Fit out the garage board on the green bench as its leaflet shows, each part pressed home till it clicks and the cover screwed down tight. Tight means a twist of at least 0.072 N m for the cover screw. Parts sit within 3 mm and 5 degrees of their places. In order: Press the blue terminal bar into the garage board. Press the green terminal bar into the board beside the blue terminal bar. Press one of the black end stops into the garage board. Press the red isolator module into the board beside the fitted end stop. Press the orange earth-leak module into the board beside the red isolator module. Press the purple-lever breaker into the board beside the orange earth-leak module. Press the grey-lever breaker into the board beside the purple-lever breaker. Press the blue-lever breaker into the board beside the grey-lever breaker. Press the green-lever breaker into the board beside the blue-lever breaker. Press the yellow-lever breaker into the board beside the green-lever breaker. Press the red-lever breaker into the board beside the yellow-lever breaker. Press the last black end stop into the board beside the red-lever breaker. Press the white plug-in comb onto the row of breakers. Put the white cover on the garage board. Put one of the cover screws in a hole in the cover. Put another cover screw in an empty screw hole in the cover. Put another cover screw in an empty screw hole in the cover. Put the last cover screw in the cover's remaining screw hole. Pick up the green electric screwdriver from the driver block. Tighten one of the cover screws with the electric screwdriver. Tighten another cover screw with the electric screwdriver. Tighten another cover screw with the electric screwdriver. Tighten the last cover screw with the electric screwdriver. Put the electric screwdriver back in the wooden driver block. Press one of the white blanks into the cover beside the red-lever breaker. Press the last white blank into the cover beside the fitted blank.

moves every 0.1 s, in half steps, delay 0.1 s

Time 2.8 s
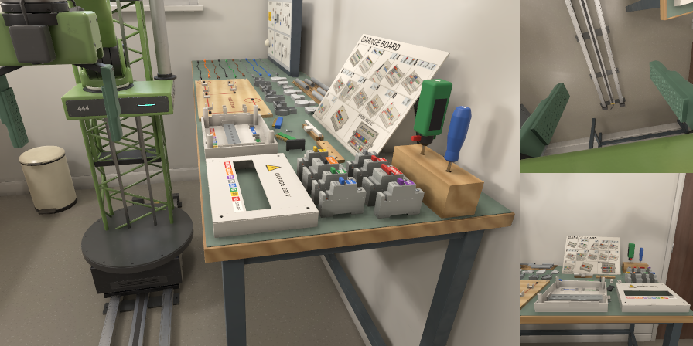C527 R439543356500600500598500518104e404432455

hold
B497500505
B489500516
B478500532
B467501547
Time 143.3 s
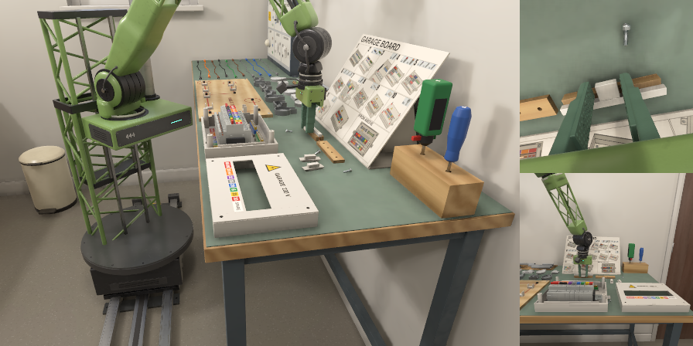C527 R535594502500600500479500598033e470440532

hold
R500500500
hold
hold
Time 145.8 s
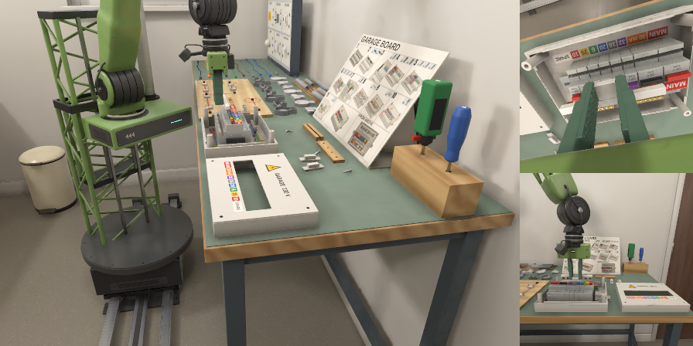C527 R470571486500600500482500598023e420416533

R493542495
R496528499500502500500
R500512500
hold
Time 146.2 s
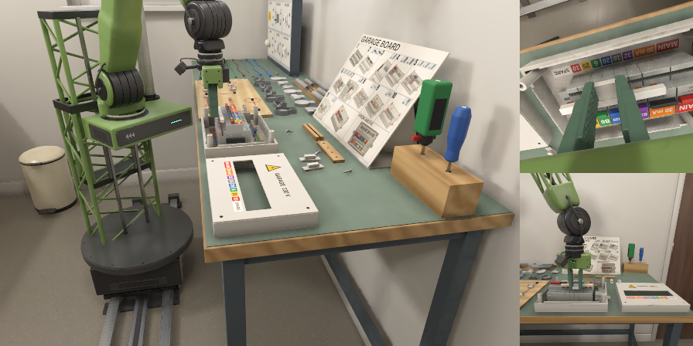C527 R468579485500600500482500598023e424418528

R500500500
hold
R500502500
R500508500
R498516499502500501500
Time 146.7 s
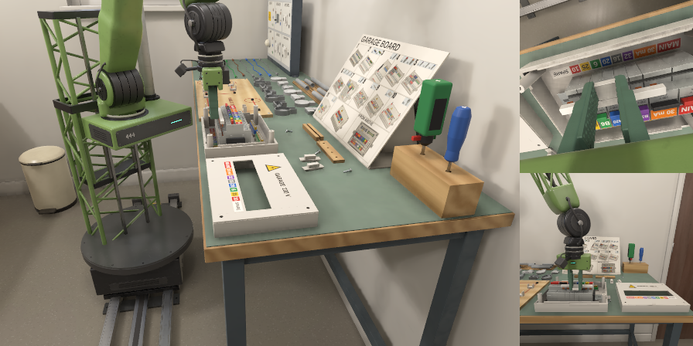C527 R469579485500600500482500598023e424418528

R498518499
R500518500
R499518502
R500522500
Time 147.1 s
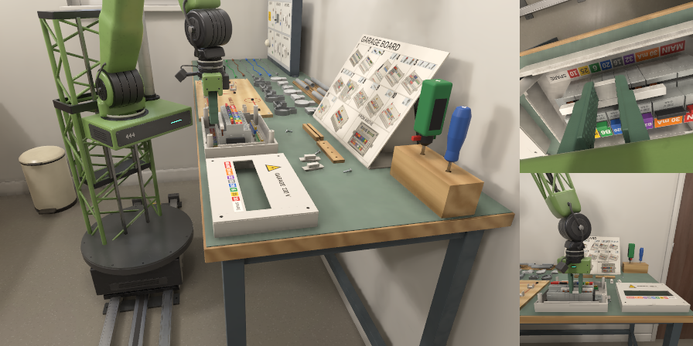C527 R468583485500600501482499598023e427420525

R500522500
R500528500
R500528500
hold
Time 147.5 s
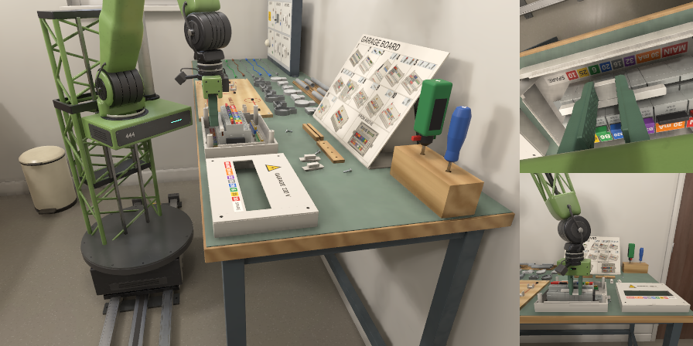C527 R468584485500600500482500598023e427420524

hold
R500520500
R500514500
R500508500
R500504500500500500510
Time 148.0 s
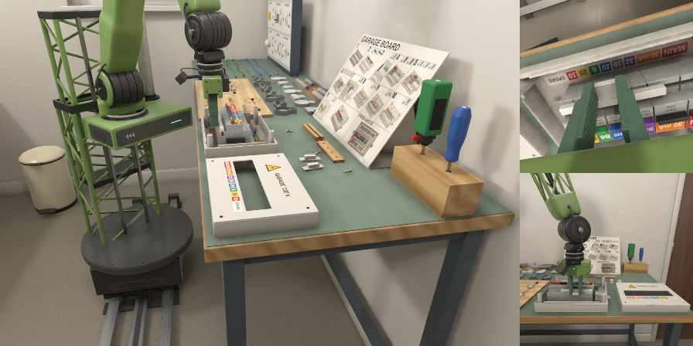C527 R468584485500600500482500598023e427420525

hold
hold
R500502500
hold
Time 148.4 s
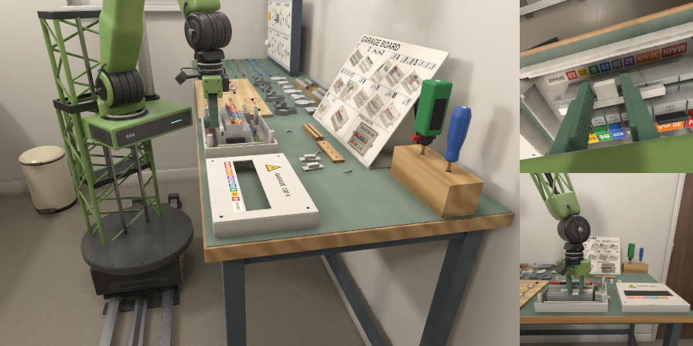C527 R468584485500600500482500598032e427420525

hold
R501486498
R500470500
R499466502
R502472501
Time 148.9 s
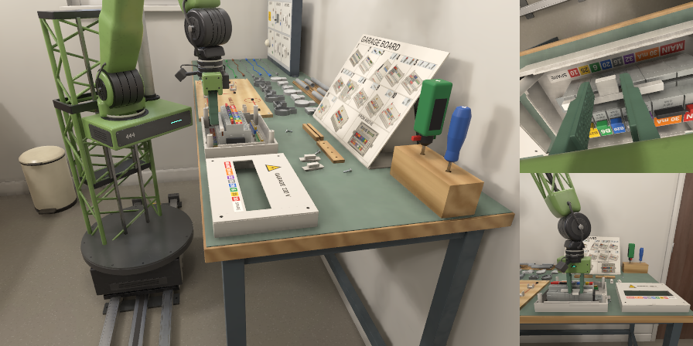C527 R468580485500600500482500598033e424418528

R501484498
hold
R500500500
hold
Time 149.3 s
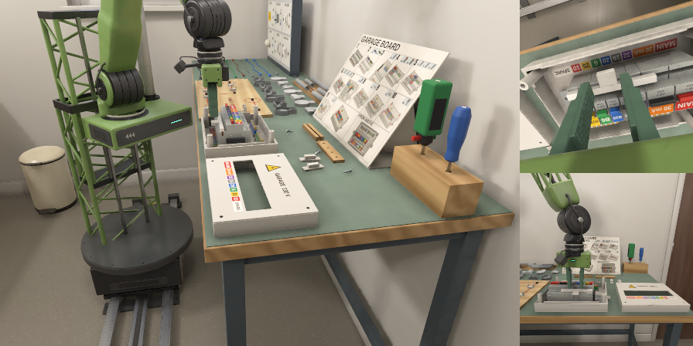C527 R468577485500600500482500598033e423417529

hold
hold
B497502495
B490508482
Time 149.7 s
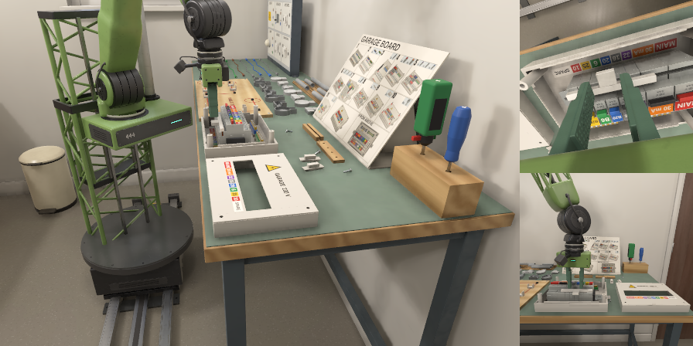C527 R468577485500600500483500599033e422417530

B481516464
B473523449
B468525442
B466523442
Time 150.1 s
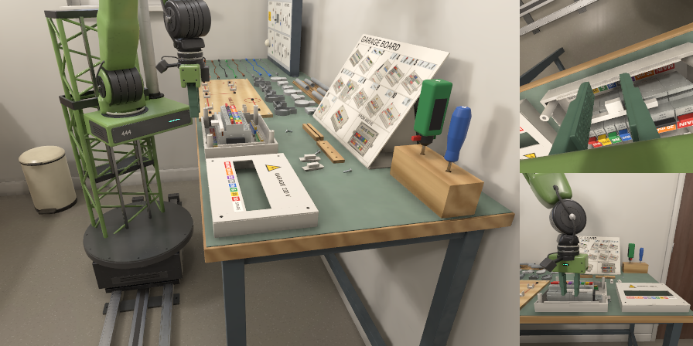C527 R450577485500600500497500600033e411417535

B470518449
B478512463
B490506482
hold
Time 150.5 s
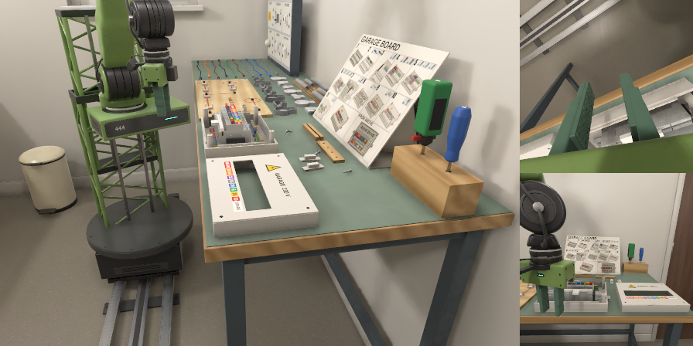C527 R433577486500600500508500600033e401417541

hold
hold
hold
hold
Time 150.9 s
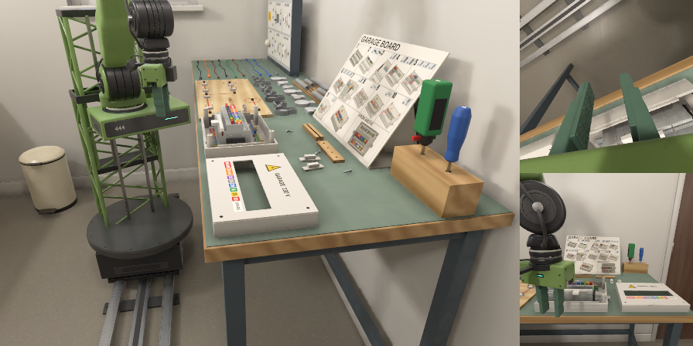C527 R434577486500600500508500600033e401417541

R509502486
R520504469
R535506442500498500500
R550508420500496500503
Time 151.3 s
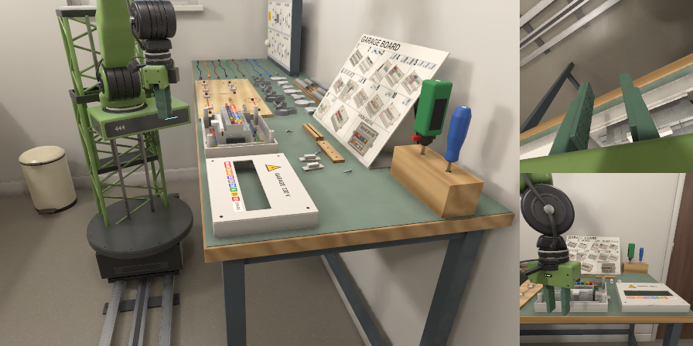C527 R438577479500600500507500600033e404420536

R562510403500494500500
R566512396500492500500
R567510394498492499500
R568512392498492499500
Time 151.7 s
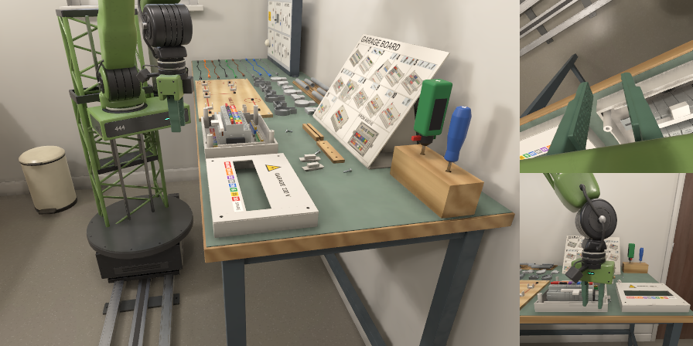C527 R452580457500600501502499600036e413429522

R565510394498490499500
R566512392498490499500
R568510392498492499500
R568512392500492500500
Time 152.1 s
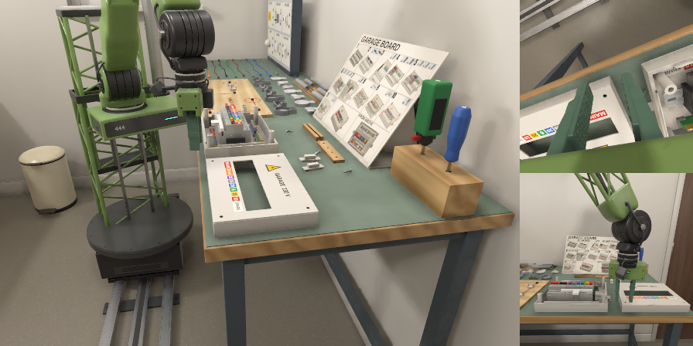C527 R467582433499600500495500600036e422442507

R567512394498490499500
R568512392499490497500
R568510392499490497500
R568512392498492499500
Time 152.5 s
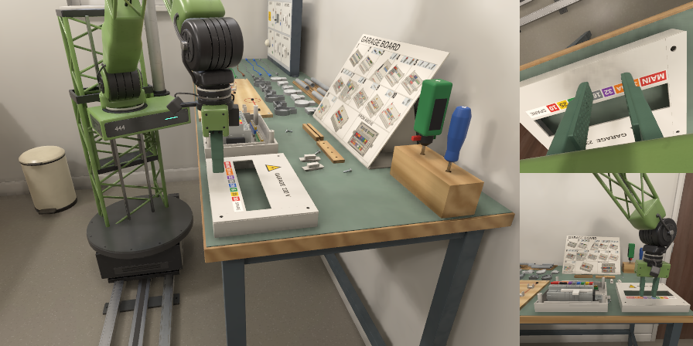C527 R482584410500600501488499599036e431458492

R566512396498492499500
R563512399498492499500
R554510413
R544506431498498499500
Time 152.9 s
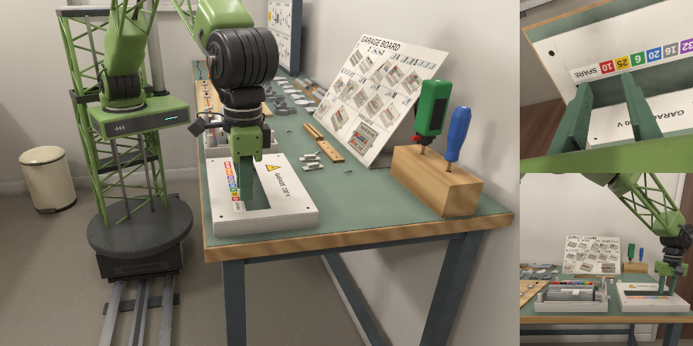C527 R495586389499600501483499599036e440478479

R529504453
R519504471
R509500486
hold
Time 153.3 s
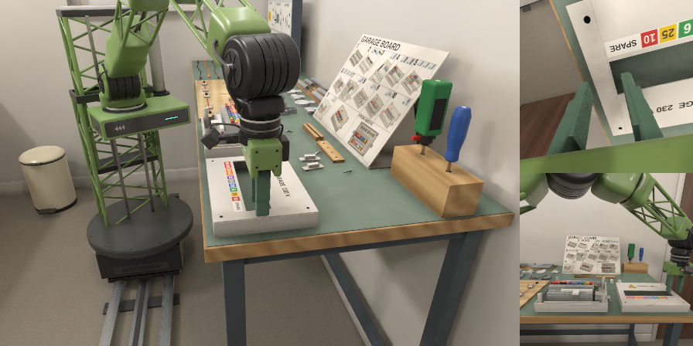C527 R500587381500600500483500598036e443487474

hold
hold
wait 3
R503500499
hold
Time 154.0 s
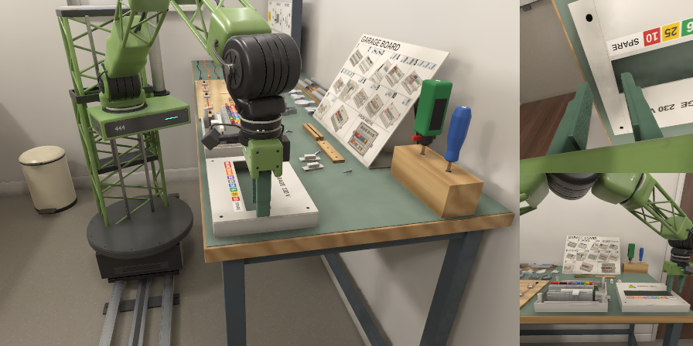C527 R500587381500600500483500598036e443487474

hold
hold
R498510499
R496520499500498500500
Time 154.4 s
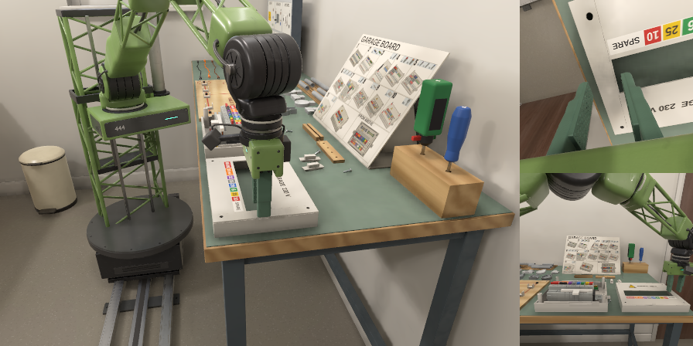C527 R500587381500600500483500598036e443487474

R496530499
R497534501
R500530500
R500520500
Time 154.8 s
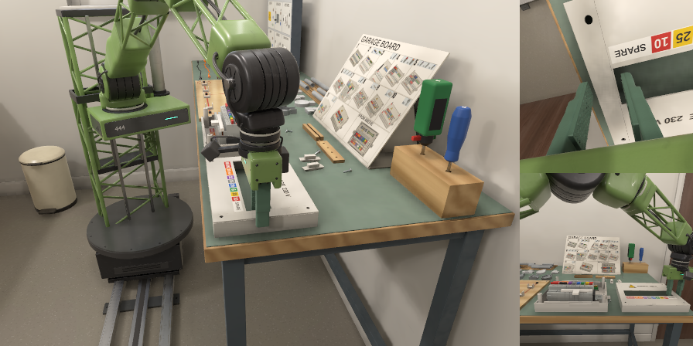C527 R500594381500600500482500598036e443489473

hold
R500502500
R500500500500500500481
hold
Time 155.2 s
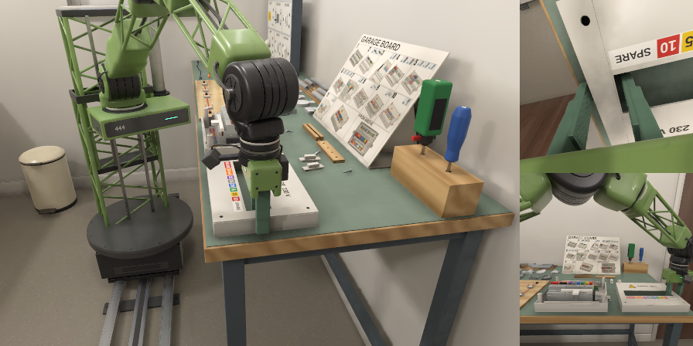C527 R500595381500600500482500598035e444490473

hold
hold
hold
hold
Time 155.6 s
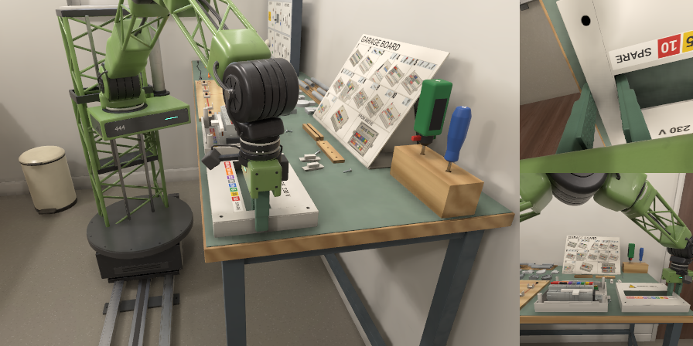C527 R500596381500600500482500598024e443490473

hold
hold
R500484500
R499464502
R497436520
